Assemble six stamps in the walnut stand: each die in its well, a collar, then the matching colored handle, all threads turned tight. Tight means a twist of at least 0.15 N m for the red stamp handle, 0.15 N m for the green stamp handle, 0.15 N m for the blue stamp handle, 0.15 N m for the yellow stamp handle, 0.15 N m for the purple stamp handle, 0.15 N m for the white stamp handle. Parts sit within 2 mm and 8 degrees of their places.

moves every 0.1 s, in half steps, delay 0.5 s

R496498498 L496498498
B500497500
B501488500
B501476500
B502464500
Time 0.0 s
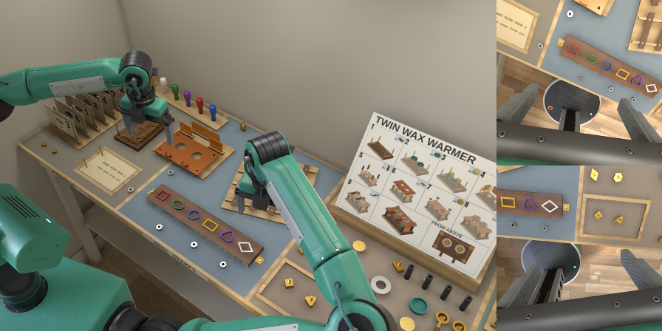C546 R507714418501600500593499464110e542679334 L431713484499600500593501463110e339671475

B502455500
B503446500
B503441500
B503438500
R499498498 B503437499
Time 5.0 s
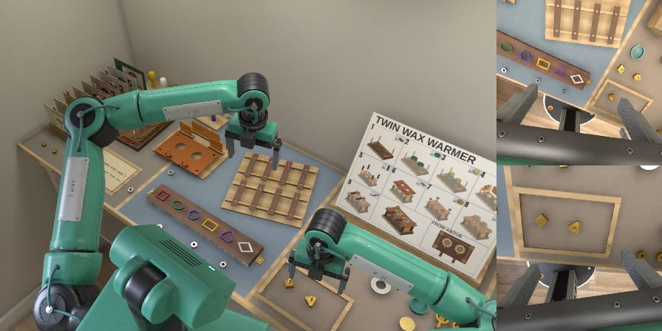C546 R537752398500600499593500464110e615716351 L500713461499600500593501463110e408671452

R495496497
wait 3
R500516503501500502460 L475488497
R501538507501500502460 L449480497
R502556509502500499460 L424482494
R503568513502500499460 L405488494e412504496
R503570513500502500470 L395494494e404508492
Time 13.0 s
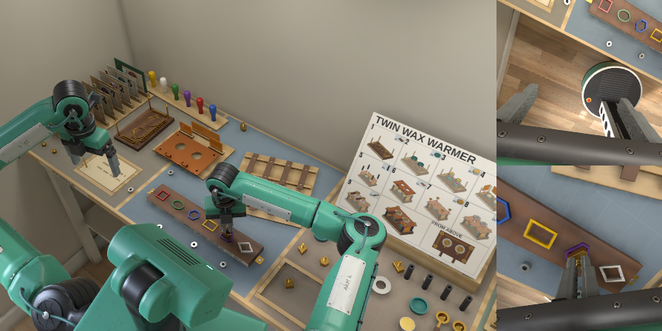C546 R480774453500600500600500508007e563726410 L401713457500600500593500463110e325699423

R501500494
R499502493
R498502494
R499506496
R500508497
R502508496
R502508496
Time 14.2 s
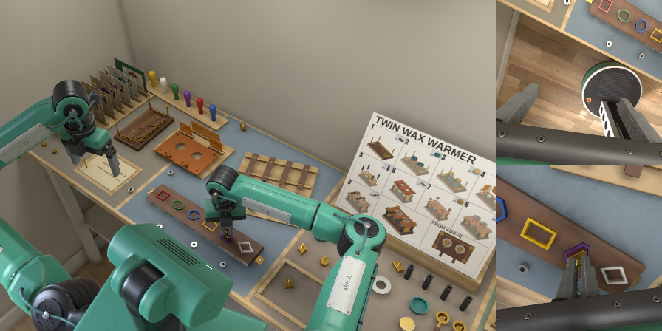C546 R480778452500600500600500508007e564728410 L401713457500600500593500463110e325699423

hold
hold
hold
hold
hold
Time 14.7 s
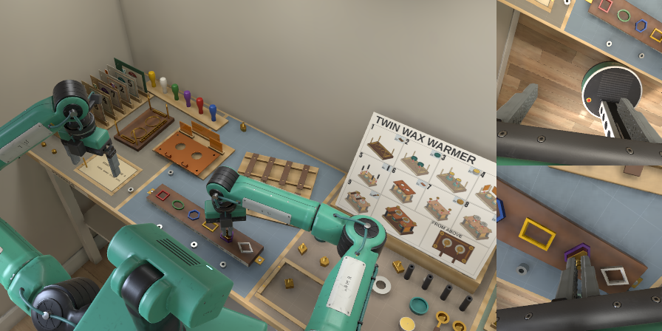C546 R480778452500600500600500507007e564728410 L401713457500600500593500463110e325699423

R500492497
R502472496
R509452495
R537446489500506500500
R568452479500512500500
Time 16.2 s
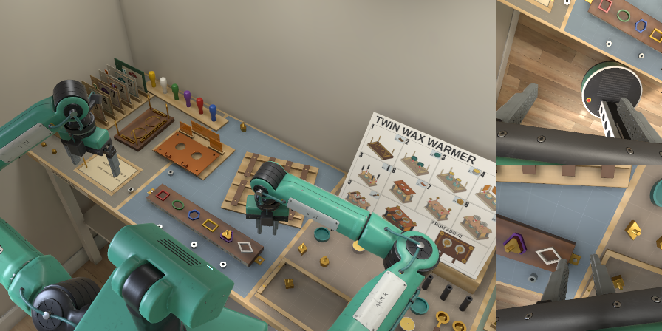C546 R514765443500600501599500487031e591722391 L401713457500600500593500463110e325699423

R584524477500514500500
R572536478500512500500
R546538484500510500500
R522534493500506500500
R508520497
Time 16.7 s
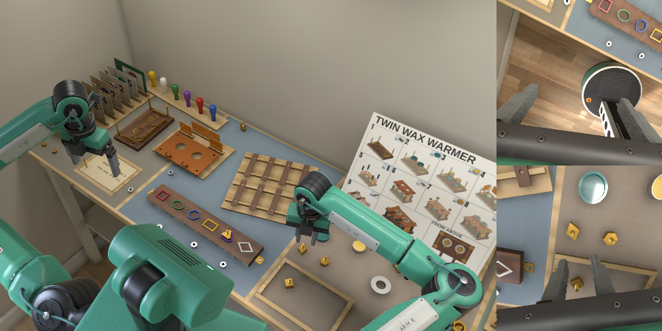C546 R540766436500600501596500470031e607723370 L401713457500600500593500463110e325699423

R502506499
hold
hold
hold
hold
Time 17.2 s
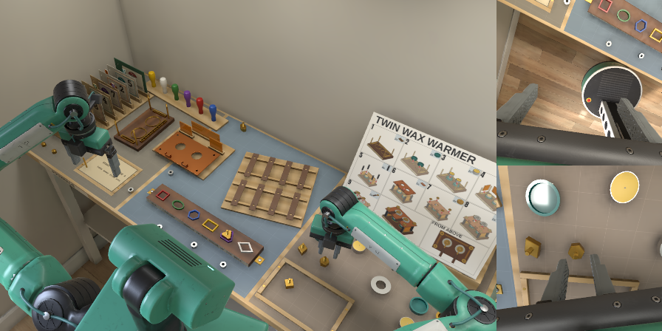C546 R552775433500600500593500463031e611728361 L401713457500600500593500463110e325699423

R499498498
hold
R499498498
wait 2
R496514498
R490530497
R492532496
R498522497
R500512497
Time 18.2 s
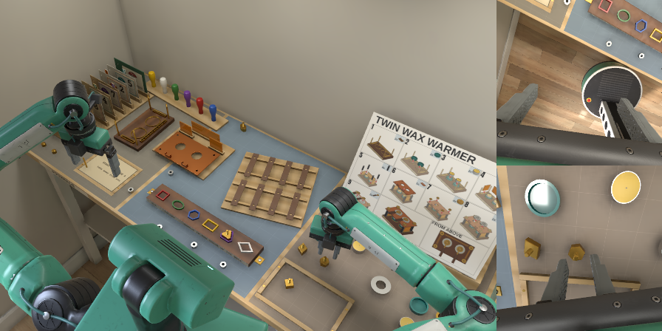C546 R551775433500600500593500463031e611728361 L401713457500600500593500463110e325699423

hold
hold
R502498499500500500470
hold
hold
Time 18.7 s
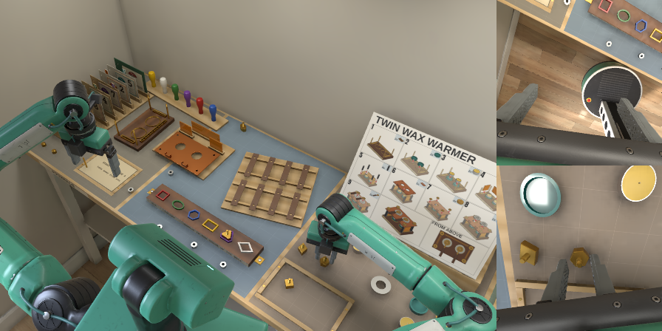C546 R550782433500600500593500463031e611731361 L401713457500600500593500463110e325699423

hold
R500494497
R499472498
R496444501500502500500
R482422507500504500500e490464526
R463416514500504500500e481456543
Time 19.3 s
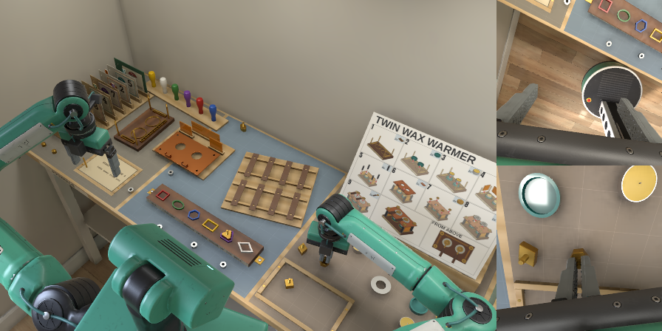C546 R550782433500600500593500463006e611731361 L401713457500600500593500463110e325699423

R439430523500504500500 Le500498500
R420450531500504500500
R409470537500504500500
R406488536500506500500
R406494536500506500500
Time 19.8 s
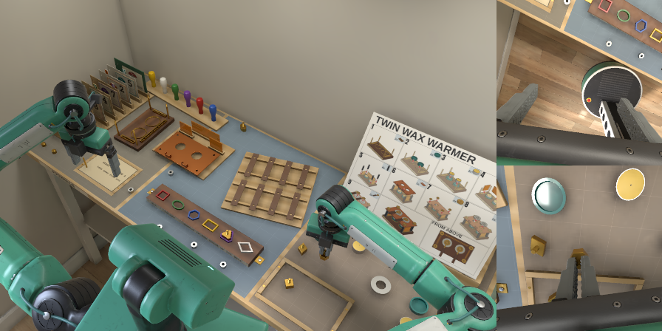C546 R546767435500600500592500461006e609723366 L401713456500600500593500463110e325700423

R405498538503506500500
R405498538503506500500
R405498538
R406498536500504500500
R405498538501506502500
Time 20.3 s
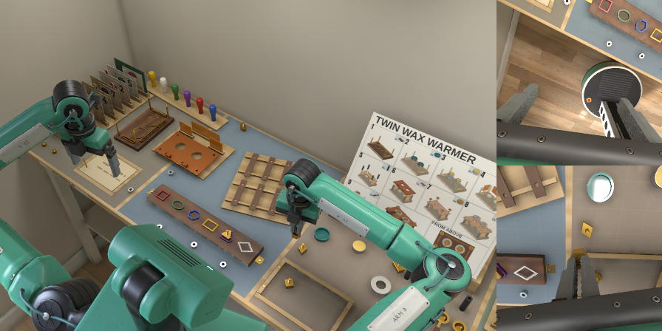C546 R521759445500600499590499457006e594718388 L401713457500600500593500463110e325699423

R405498538503506500500
R405498538503506500500
R406498536501506502500
R405502538501504502500
R405510538503504500500
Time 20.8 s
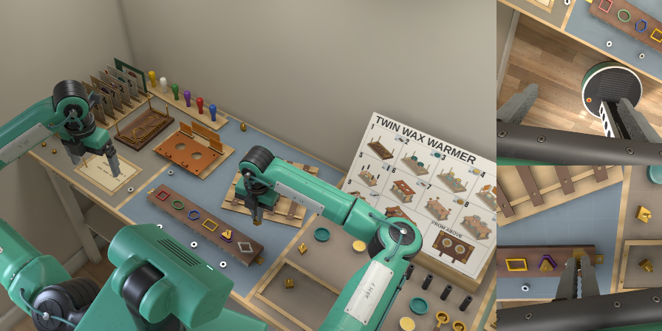C546 R497760455500600499588499453006e572717406 L400713457500600500593500463110e325699423

R411522535503504500500
R426540529501504502500
R443552522501504502500
R469550512
R490540503
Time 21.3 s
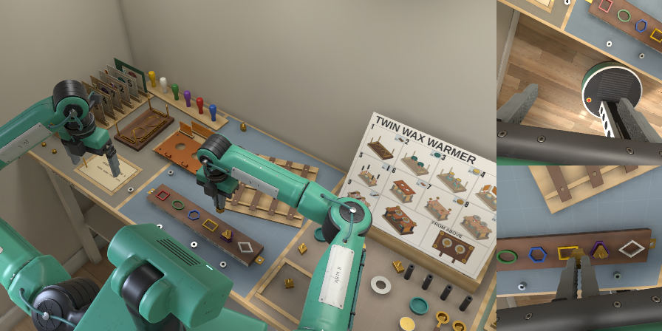C546 R470760466500600499586500449006e545716417 L401713457500600500593500463110e325699423

R502520499
R502504499
R500498497500502500500
hold
hold
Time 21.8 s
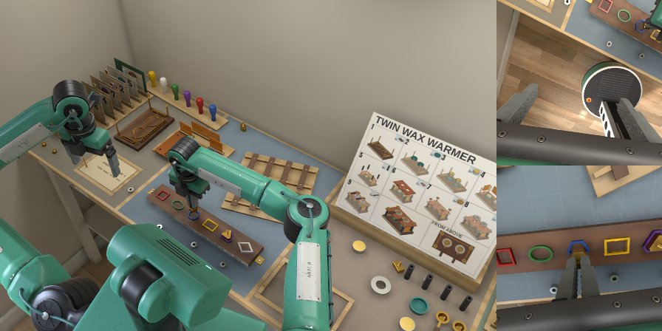C546 R454772472500600500584500446006e531722419 L400713457500600500593500463110e325699423

hold
hold
hold
R502498496
hold
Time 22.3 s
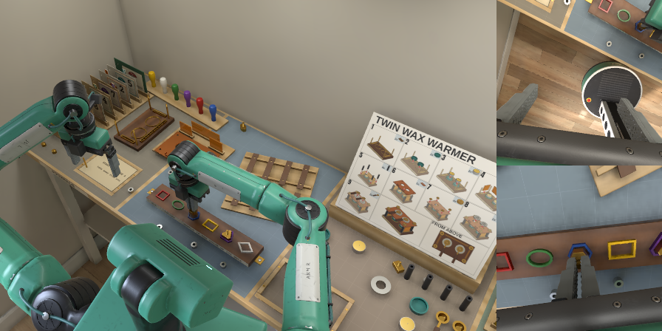C546 R454774473500600500584500445006e531722419 L401713457500600500593500463110e325699423

R503496498
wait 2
R499502496
R499506493500498500500
R501508494
R500510497
R500510497
R500506497
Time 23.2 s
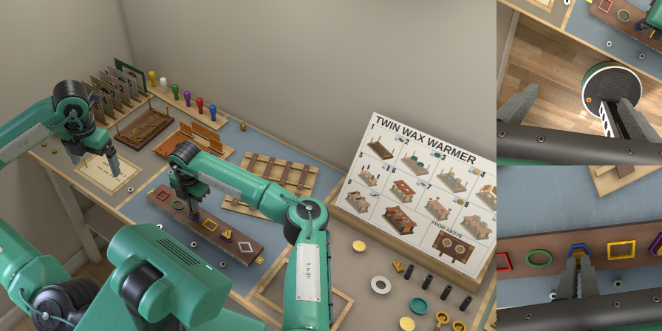C546 R454774472500600500584500445006e531723419 L401713457500600500593500463110e325699423

R502502496
hold
hold
hold
R502498499500500500524
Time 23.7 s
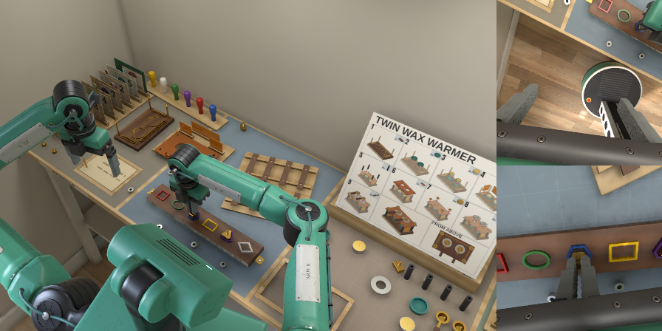C546 R453777472500600500584500446006e531724419 L401713457500600500593500463110e325699423

hold
hold
hold
R502484496
R505460496
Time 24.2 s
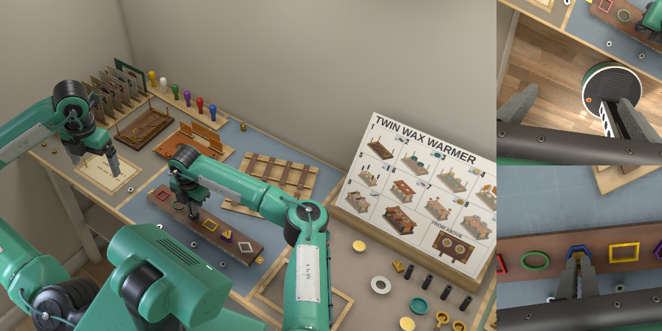C546 R454777472500600500584500446019e531724419 L401713457500600500593500463110e325699423

R524446488
R557448478500496500500
R582460471500494500500
R593476466500494500500
R597488464500494500500
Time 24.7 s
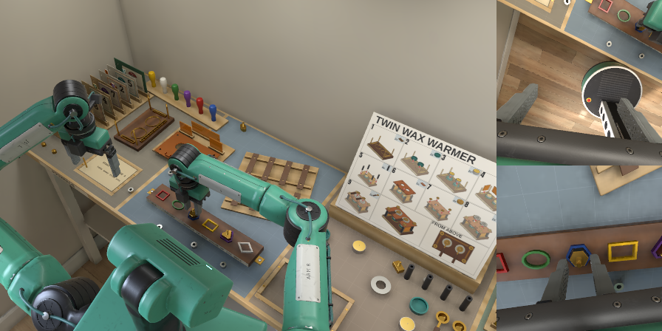C546 R454774472500600500584500446030e532722419 L401713457500600500593500463110e325699423

R595494465500494500500
R597498464497494500500e587512464
R597498464497494500500e584516461
R597498464500494500500e580510456
R595500465500492500500e579504452
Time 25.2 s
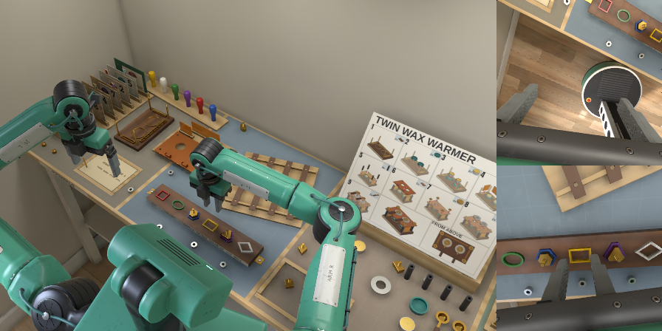C546 R475765465500600501587501450030e554718414 L401713457500600500593500463110e325699423

R595500465499492498500
R595500465499494498500
R597502464498494501500
R597506464498494501500
R590516469500494500500
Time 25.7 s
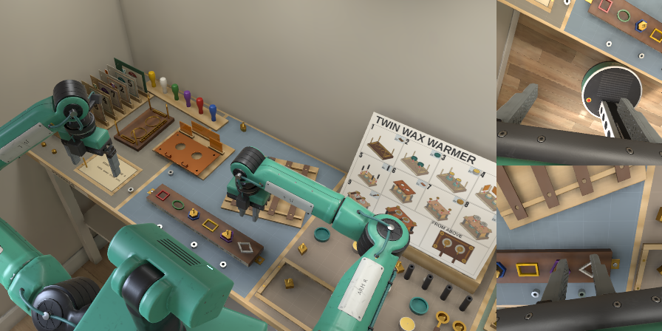C546 R502765456500600501590501456030e578720402 L401713457500600500593500463110e325699423

R580530472500494500500
R561538477499496498500
R534538485
R515530493500498500500
hold
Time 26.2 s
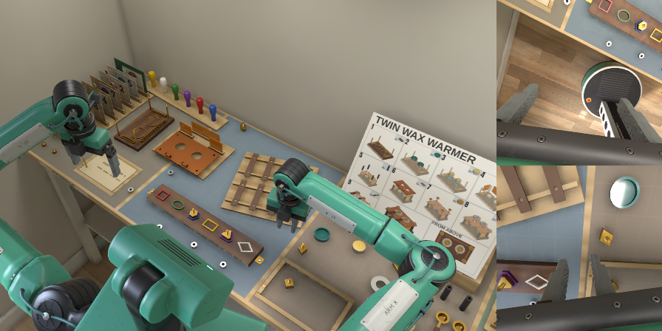C546 R528767447499600501592501461030e597722384 L401713457500600500593500463110e325699423

hold
hold
R500498497
hold
hold
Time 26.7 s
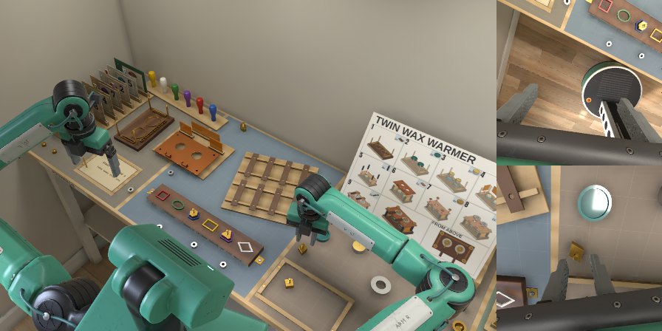C546 R537775444500600500593500464030e602727377 L401713457500600500593500463110e325699423

hold
R495516497
R490530497
R493532498
R499524498
R500512497
hold
R500498497
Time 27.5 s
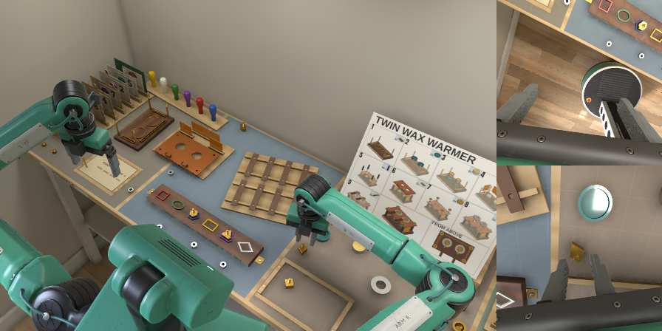C546 R536778443500600500593500464030e602728377 L401713457500600500593500463110e325699423

R502498499500500500470
hold
R500498497
hold
R500494497500502500500
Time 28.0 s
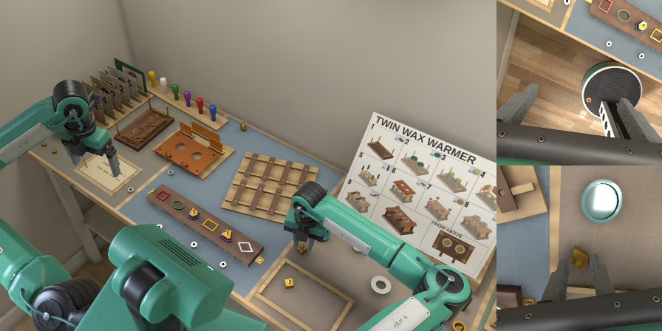C546 R535782444500600500593500464030e602730377 L401713457500600500593500463110e325699423

R500476497500506500500
R499458498500512500500
R496452498502524499500
R490456497500534500500
R486460498500536500500
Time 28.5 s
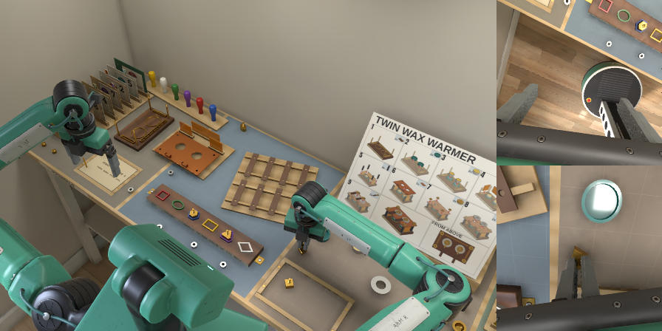C546 R535782444500600500593500463007e602730377 L401713457500600500593500463110e325699423

R483464498500536500500
R479468496500536500500
R476472496500536500500
R472478497500536500500
R470482498500536500500
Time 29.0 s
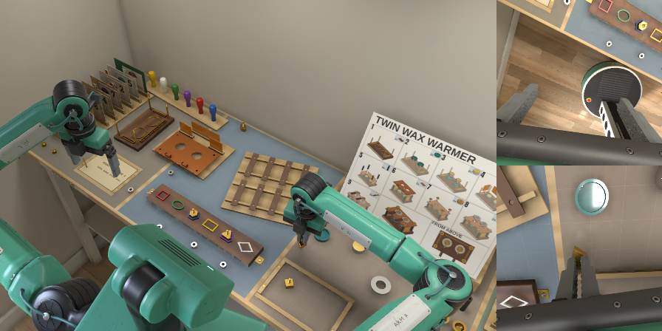C546 R534772444500600500583500445007e601725379 L401713457500600500593500463110e325699423

R470486498500536500500
R471490495500536500500e485488520
R468492495500536500500
R469494497502538499500
R469496497502538499500
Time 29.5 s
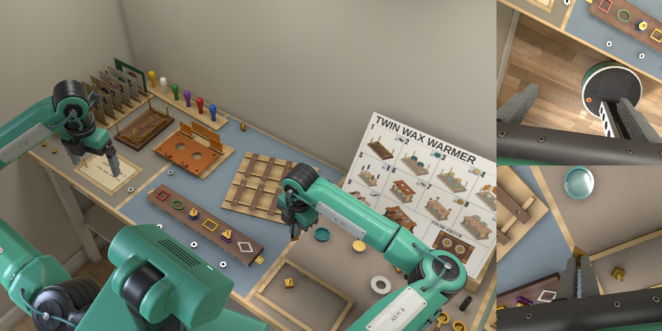C546 R527764443500600500559500419007e597722384 L401713457500600500593500463110e325699423

R469496497501536502500
R469498497501536502500
R469500497500536500500
R469500497500536500500
R468498498500536500500
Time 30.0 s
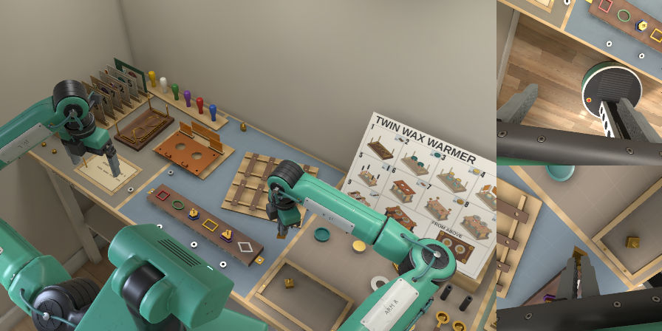C546 R518762443501600500527500404007e592720389 L401713457500600500593500463110e325699423

R468500495500536500500
R468504495500536500500
R469506497501536502500
R468508498501536502500
R469512497500536500500
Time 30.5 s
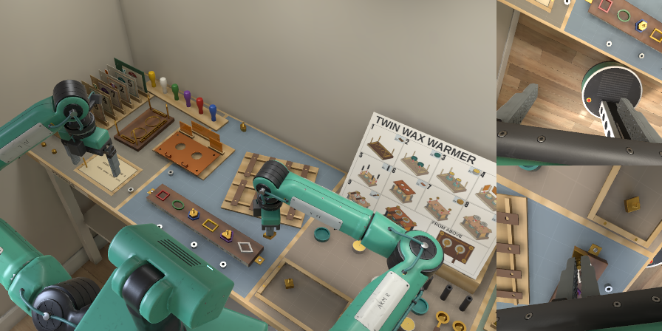C546 R509763443500600500492500400007e587719395 L401713457500600500593500463110e325699423

R469516497502536499500
R473522496502536499500
R478528495500536500500
R486532496500534500500
R493532498500528500500
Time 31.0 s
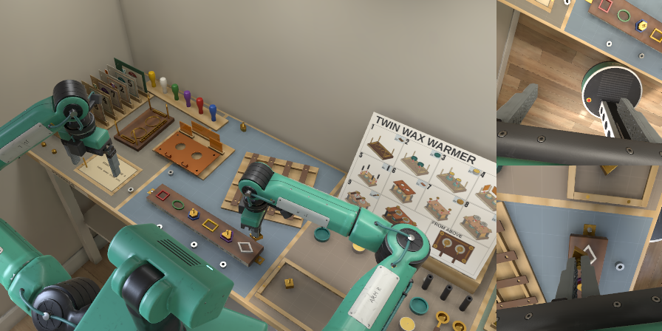C546 R499765443500600500458500409007e581721400 L401713457500600500593500463110e325699423

R498518497501516502500
hold
R500498497500500500500
hold
hold
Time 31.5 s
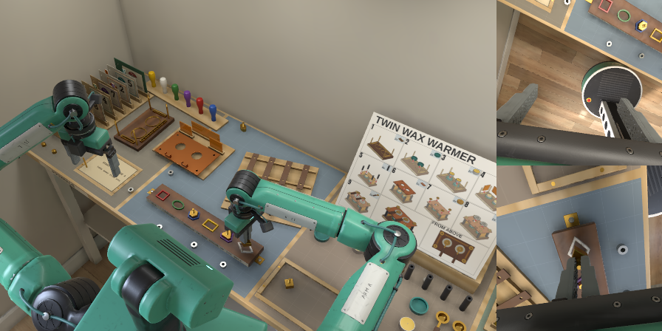C546 R493772442500600499431500428007e577725402 L401713457500600500593500463110e325699423

R503498500
R503500500500502500500
R501502502
R501504502
R502506499
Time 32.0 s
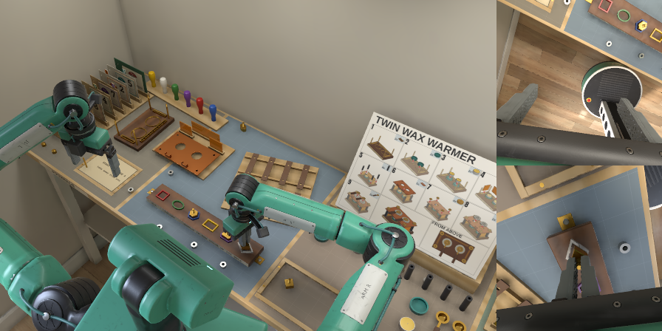C546 R493774442500600500428500431007e577725402 L401713457500600500593500463110e325699423

R502510499
R500510497
R500508497
hold
hold
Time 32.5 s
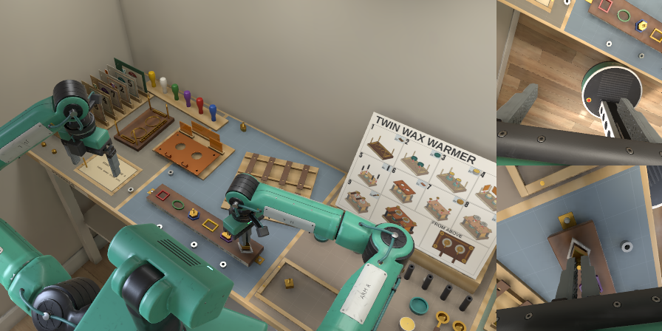C546 R493775443500600499427500432007e577726402 L401713457500600500593500463110e325699423

hold
R500498497500500500524
hold
hold
hold
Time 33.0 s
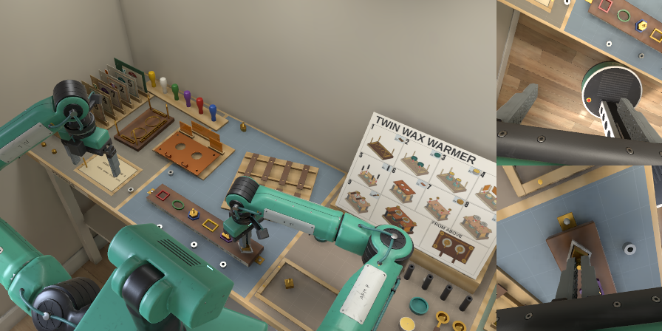C546 R493777443500600499427500432007e577727402 L401713457500600500593500463110e325699423

R503484498
R508458497
R529444495501494502500
R562448489501486502500
R593462485500480500500
R603478482500478500500
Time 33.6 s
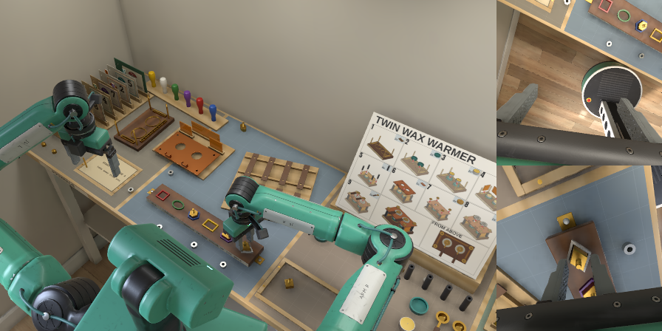C546 R493777443500600499427500432031e577726402 L400713457500600500593500463110e325699423

R604490483500476500500
R606496482500476500500
R606498482500476500500
R604498483499474498500
R604498483499474498500e548496429
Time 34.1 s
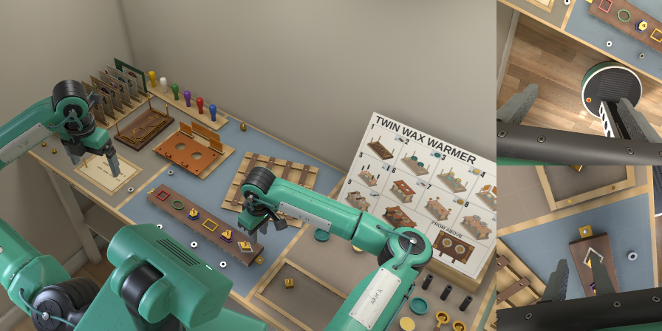C546 R509765441500600500435500424031e591721391 L401713457500600500593500463110e325699423

R604500483500474500500e542496428
R606498482500472500500
R607498484500472500500
R604500483500474500500
R604500483500476500500
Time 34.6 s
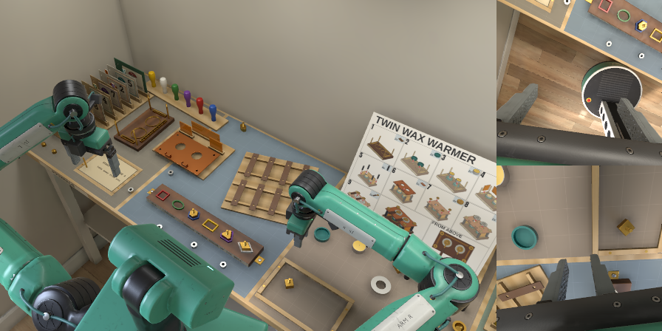C546 R538765437500600500455500410031e607721371 L401713457500600500593500463110e325699423

R604498483500476500500
R604500483502476499500
R603504485502476499500
R598510486500478500500
R580518488499484498500e506498472
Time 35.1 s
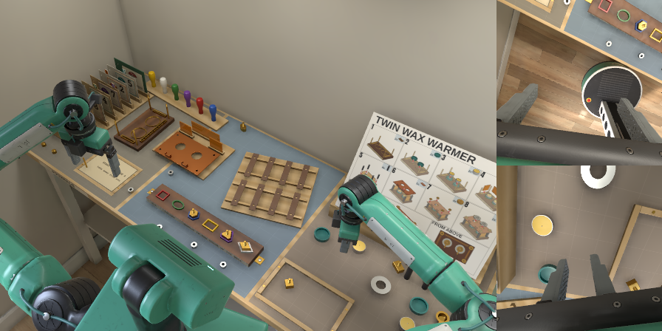C546 R570765432500600500482500402031e616722351 L401713457500600500593500463110e324699423

R551524490500488497500
R526518494
R510508497500498500500
hold
hold
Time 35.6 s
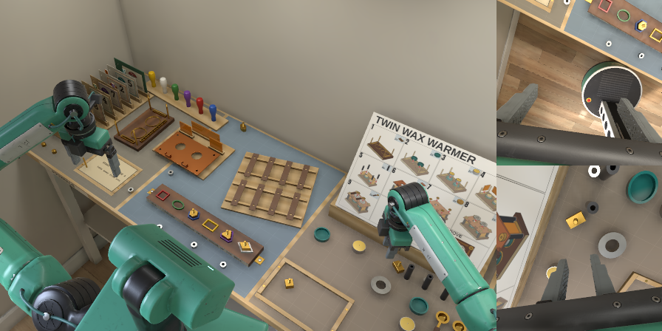C546 R596767428499600500501500400031e619722337 L401713456500600500593500463110e324699423

hold
hold
R499498498
R497498500
hold
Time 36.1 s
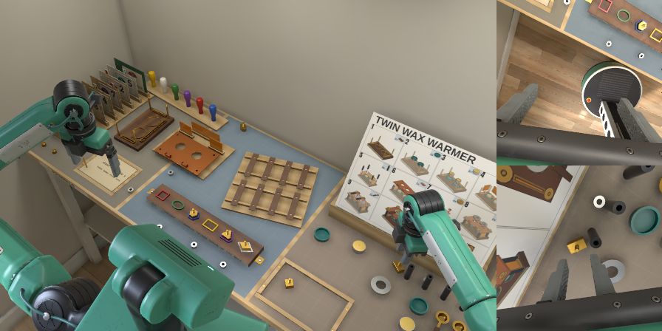C546 R601770428500600500505500400031e619723336 L401713457500600500593500463110e325699423

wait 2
R502500499500512500500
R502502499500526500500
R502502499500532500500
R502502499502532499500
R502502499502530499500
R500502500500530500500
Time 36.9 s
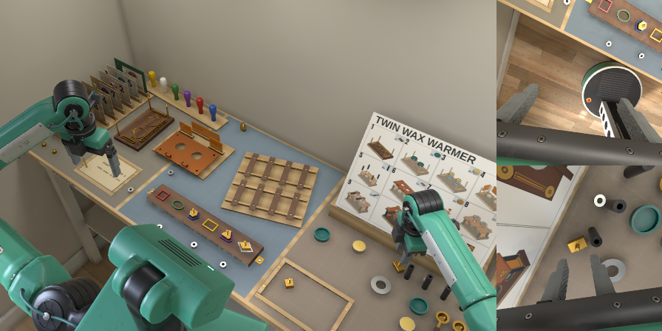C546 R601770428500600500504500400031e619723336 L401713457500600500593500463110e325699423

R501502502500530500500
R503506500500528500500
R502524499500518500500
R499544498
R499546498
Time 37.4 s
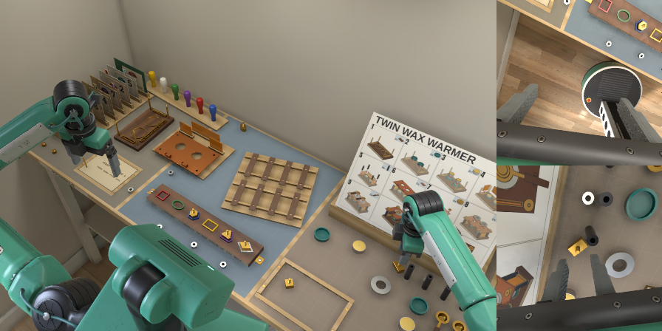C546 R601771428500600500475500403031e619724336 L401713457500600500593500463110e325699423

R500534497
R500516497
R499504498
hold
R499498498500500500470
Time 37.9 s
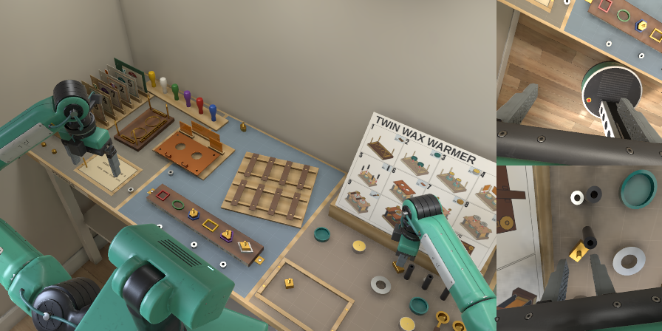C546 R602778428500600500459500409031e619726336 L401713457500600500593500463110e325699423

hold
hold
hold
R499494498
R499470498
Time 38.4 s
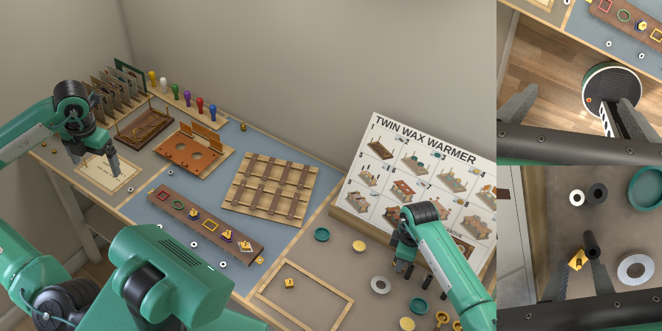C546 R602782428500600500459500409029e619727336 L401713457500600500593500463110e325699423

R499442498
R492418499500498500500e501470507
R477408503
R446428512500494500500
R415454522500490500500
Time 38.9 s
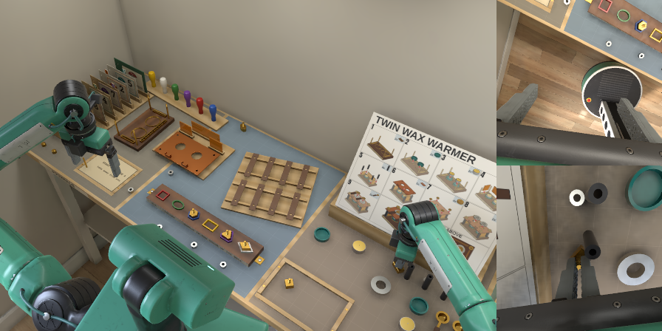C546 R602780428500600500459500409007e619727336 L401713457500600500593500463110e325699423

R402478524500488500500
R399488524500488500500
R395494522500488500500
R395496522500486500500e474492570
R396498524501486502500
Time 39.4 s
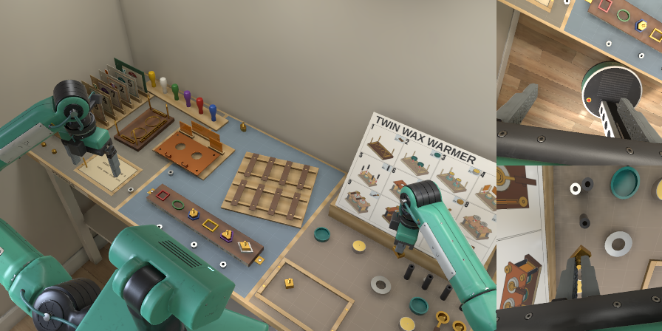C546 R593762430500600500462500407007e618720343 L401713456500600500593500463110e325699423

R396498524501486502500
R396500524500486500500
R399498524500486500500
R399498524501486502500
R398498523501484502500
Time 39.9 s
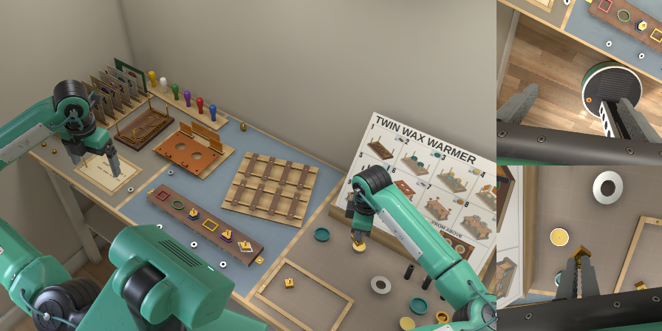C546 R565759438501600500474500403007e612719361 L401713457500600500593500463110e325699423

R398498523500484500500
R399498524500486500500
R399498524500486500500e431490568
R398498523501486502500 Le501498502
R398496523501486502500
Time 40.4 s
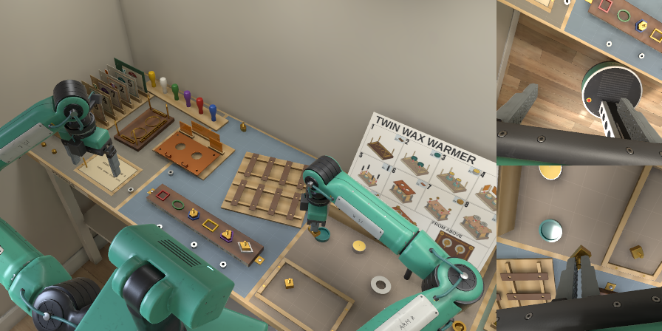C546 R536759445500600500487500401007e599719382 L401713457500600500593500463110e325699423

R398498523501486502500
R401502523500486500500
R402502524502486499500
R399510524503488500500
R405520522501488502500
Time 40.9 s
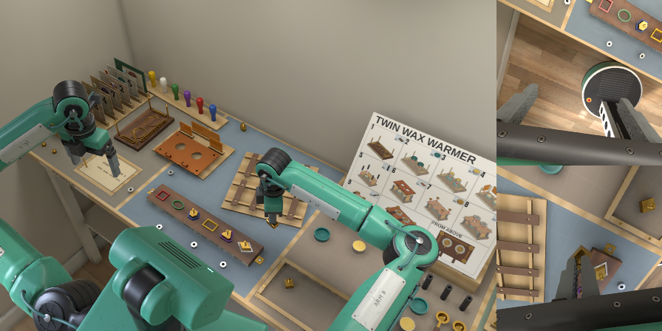C546 R507759453500600500501500400007e580716400 L400713457500600500593500463110e325699423

R420538518501488502500
R439552513501490502500
R465550507501494502500
R488538502501496502500
R500522497
